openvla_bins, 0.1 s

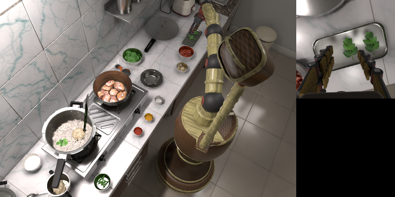R 384 -573 2136, -18 41 89, 71 -58 41, 54. Base. Camera 1618, 4 -52 -85

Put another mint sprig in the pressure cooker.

128 128 128 128 128 128 104 128 128 128
